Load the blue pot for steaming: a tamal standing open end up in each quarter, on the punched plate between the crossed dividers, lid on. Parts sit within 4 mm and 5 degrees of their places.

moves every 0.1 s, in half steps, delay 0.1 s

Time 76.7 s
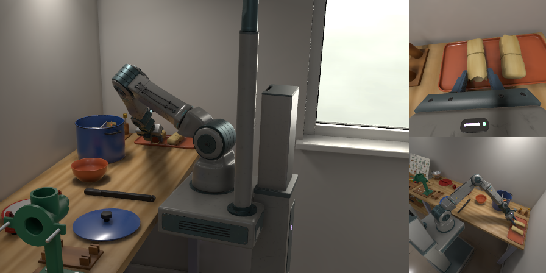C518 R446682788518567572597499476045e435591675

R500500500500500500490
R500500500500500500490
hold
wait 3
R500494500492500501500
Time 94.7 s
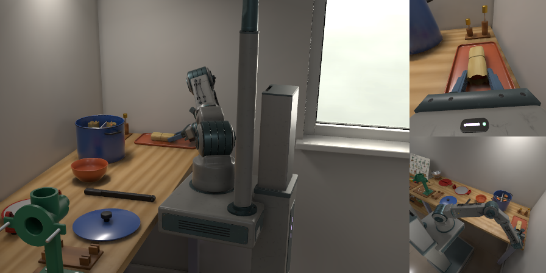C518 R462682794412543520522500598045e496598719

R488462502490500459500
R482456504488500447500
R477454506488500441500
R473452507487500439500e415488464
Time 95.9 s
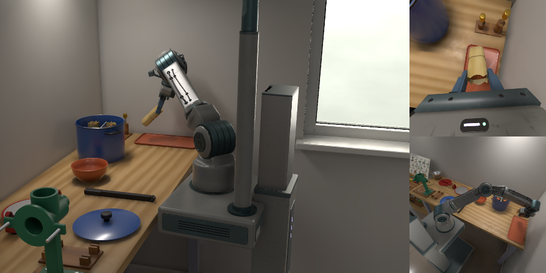C518 R447648792464593505492492599045e469581702

R458448464517438500500
R459454461518438502500
R460458463518438502500e490478478
R460460463518438502500
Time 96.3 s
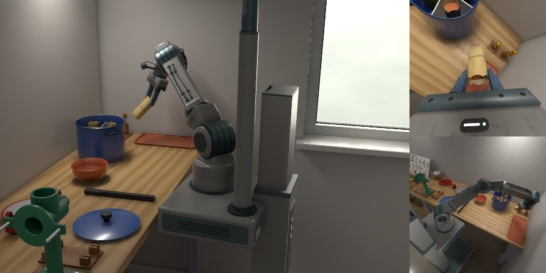C518 R438637784463593499448480583045e469574697

R458464464518438504500
R460466463518438504500
R460468463518438504500
R457472462519438506500
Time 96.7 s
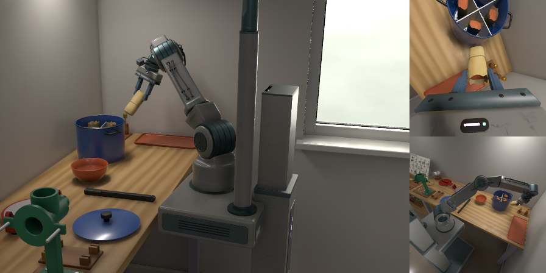C518 R430629776462592495417469547045e467570693

R459474461519438506500
R462476463519438506500
R460476463520438508500
R458480464520438508500
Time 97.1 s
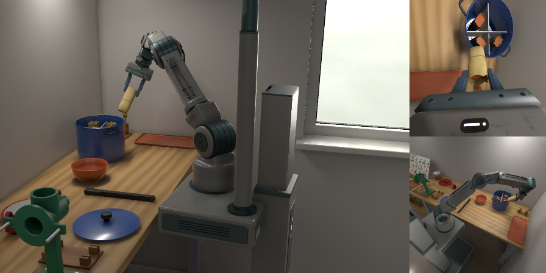C518 R421623768462592490408462500045e467567689

R460482463520438508500
R460484463520438508500
R460486463518438509500e487500488
R460490463518438510500
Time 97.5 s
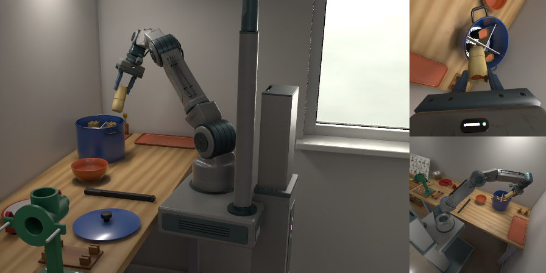C518 R412620760462592486421460453045e466565686

R460492463520438510500
R460492463520438510500
R460492463520438510500
R460496463519438512500
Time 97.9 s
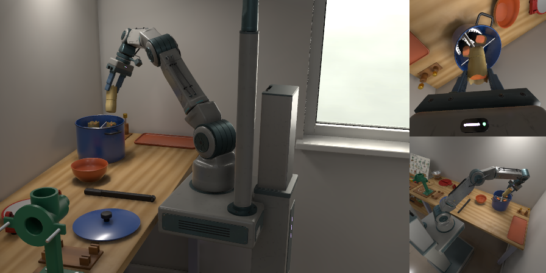C518 R403618752464591482455466417045e463564684

R460498463519438512500
R460500463519440512500
R460504463519440512500
R460506465519438512500
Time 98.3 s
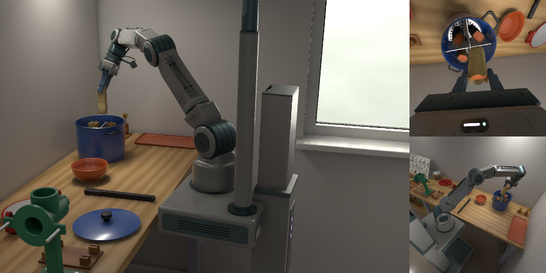C518 R394617744465591478501477403045e461565682

R462506464519440512500
R464508468518446510500
R469510473516452509500
R478508480509466507500
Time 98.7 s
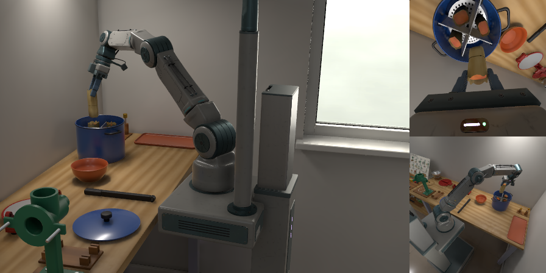C518 R386619737467591476544493411045e459566681

R488506489506480506500
R494502496503490503500
hold
R500500500500500500500
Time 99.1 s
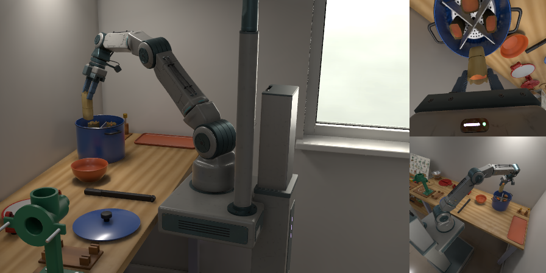C518 R382621734468591475560500420045e457566680

hold
hold
R500510500
R499526498
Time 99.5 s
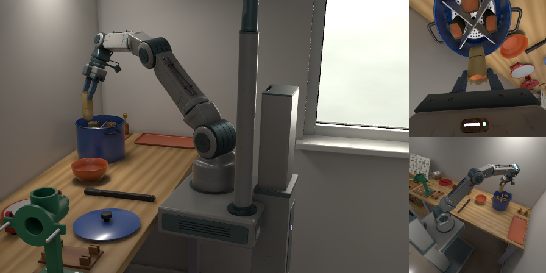C518 R382621734468591475561500420045e457566680

R499546498498500501500
R499562498e491508499
R501580502e489512500
R500588500
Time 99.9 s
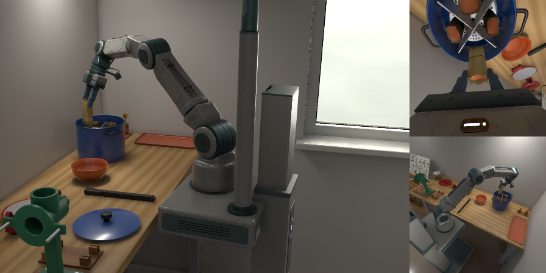C518 R382630733467591475560499420045e457567681

R500588500
R502580499
R502566499
R502550499
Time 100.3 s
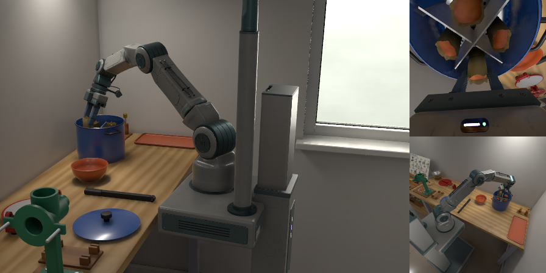C518 R382649733467591474561499420045e454571682

R500532500
R500518500
hold
hold
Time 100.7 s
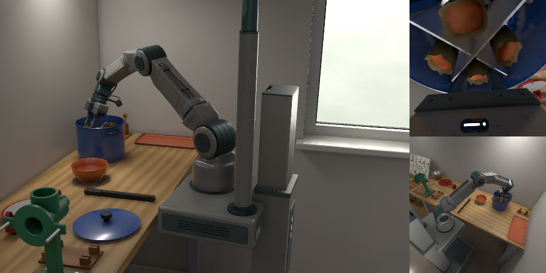C518 R382657733467591475561499420045e453574684

R500500500
hold
R500500500500500500510
R500500500500500500505
hold
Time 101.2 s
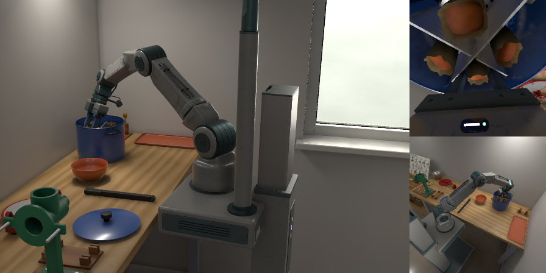C518 R382657733467591475561500420055e453574684

hold
hold
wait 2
R500486500
R500468500
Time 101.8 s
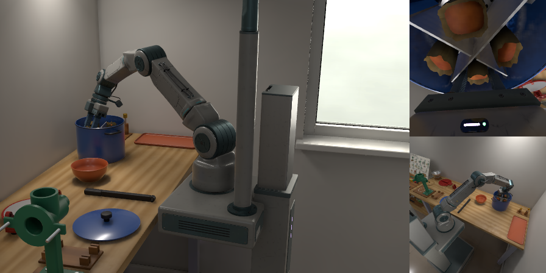C518 R382657733467591475561500420050e453574684

R497448499
R498438494500498500500
R506444475502494499500
R514458449506490498500
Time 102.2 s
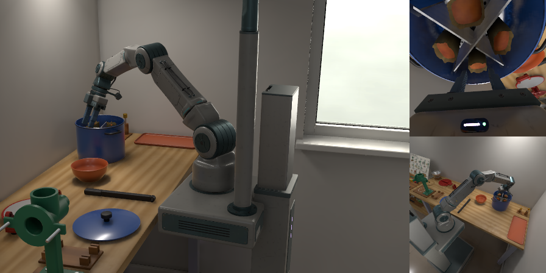C518 R382648733468591475561500421050e455571682

R522474418508484497500
R531486396508478497503e525430426
R538498385509476495500e530434422
R539504381511476494500e536440426
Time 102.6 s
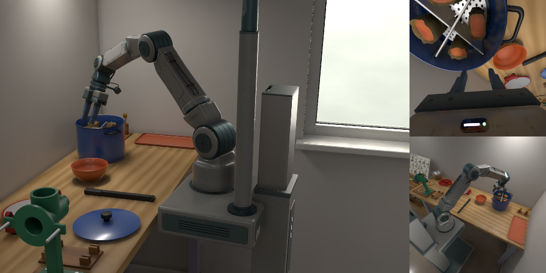C518 R386641717471593476570503428052e459558670

R539510382509476495500e538448432
R539512382509476495500
R538516383509476495500
R538516383509476495504
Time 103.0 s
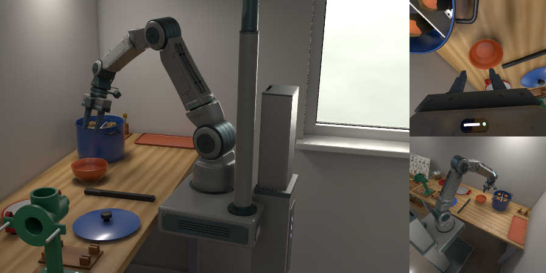C518 R395643691479595478581505442053e468546655

R538518385509476495500
R538520385509476495500
R538520385509478495500
R538520385509478497503
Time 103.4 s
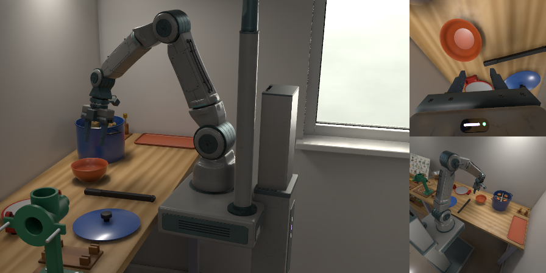C518 R403647666486597482591506458057e476539644

R538522385509476497500
R536524386509476495500
R536526386509476495500
R537526388509476495500
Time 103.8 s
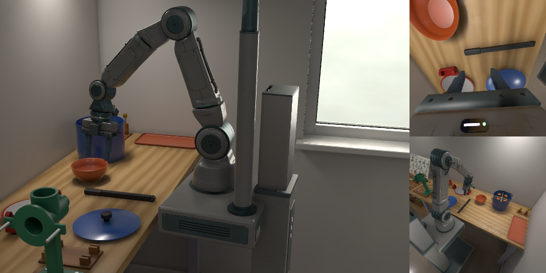C518 R411652641491599487597506475060e482536635

R537526388509476495500
R536528386509478495500
R536530386509478497500
R536532390509478497500
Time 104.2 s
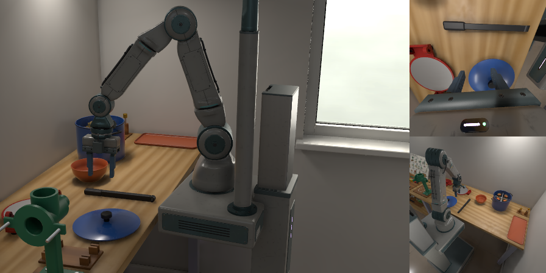C518 R420658616496600493600503493060e482536628

R532534402509478495500
R526532417507482495500
R516528442504488499500
R508524468502494499500
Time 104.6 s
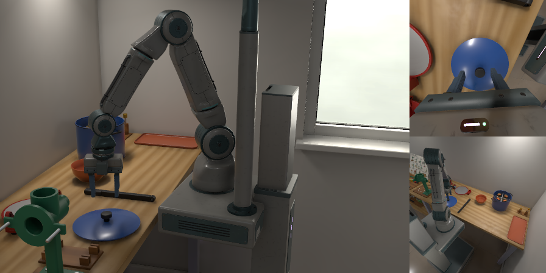C518 R426665595500600500600500508060e477538619

R502514489
R501504497
hold
hold
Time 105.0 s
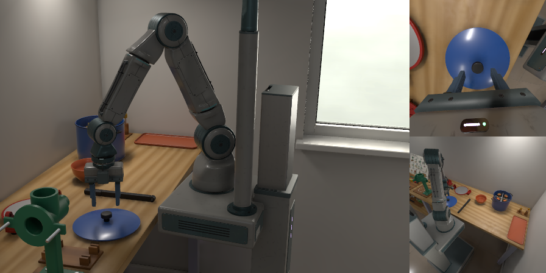C518 R427669590500600501599500511060e474540616

R498512501498500501500
R498524501
R500538500e473516484
R500544500e468520481
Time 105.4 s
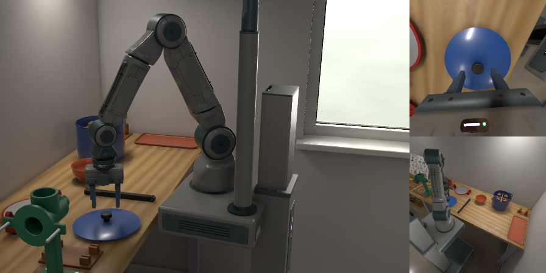C518 R427671590500600500599500511060e472541616

R500536500e472516486
R501522502e482510491
R503510501e492506494
R500504500e497502499
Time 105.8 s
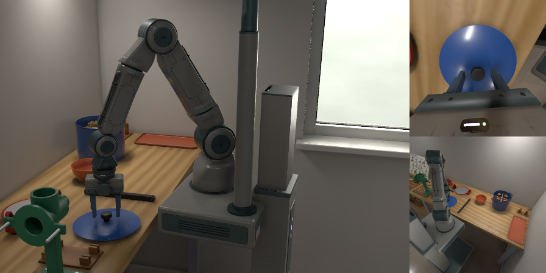C518 R427679590500600500599500511060e466544613

hold
R500500500499500498460
R500498500499500498460
R500500500500500500460
